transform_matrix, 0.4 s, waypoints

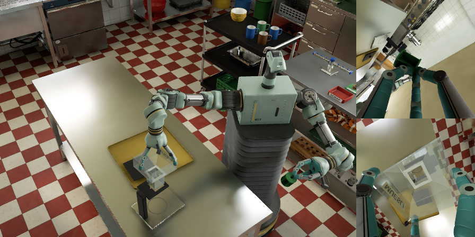R 450 -586 339, 12 -1 -99, -36 -93 -3, 142, tips 0 -86 144, 73 41 144, -77 43 143. L 554 3 322, 30 -95 -9, 93 28 23, 1, tips 0 7 146, 9 -7 146, -6 -2 146. Base. Camera 1445 -542 1453, -75 4 -66, 5 100 0
right matrix: 0.924 -0.364 0.119 0.450 -0.365 -0.931 -0.015 -0.586 0.116 -0.030 -0.993 0.339; gripper: 0.142; thumb: 0.000 -0.086 0.144; index: 0.073 0.041 0.144; middle: -0.077 0.043 0.143
left matrix: 0.190 0.934 0.304 0.554 0.152 0.278 -0.949 0.003 -0.970 0.227 -0.089 0.322; gripper: 0.001; thumb: 0.000 0.007 0.146; index: 0.009 -0.007 0.146; middle: -0.006 -0.002 0.146
base: 0.000 0.000 0.000

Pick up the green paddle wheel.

right matrix: 0.926 -0.360 0.118 0.452 -0.361 -0.933 -0.013 -0.587 0.115 -0.030 -0.993 0.330; gripper: 0.141; thumb: -0.002 -0.064 0.150; index: 0.064 0.033 0.148; middle: -0.056 0.021 0.150
left matrix: 0.189 0.934 0.304 0.554 0.151 0.278 -0.949 0.003 -0.970 0.226 -0.088 0.322; gripper: 0.000; thumb: 0.000 -0.002 0.142; index: -0.001 0.000 0.140; middle: 0.005 0.003 0.140
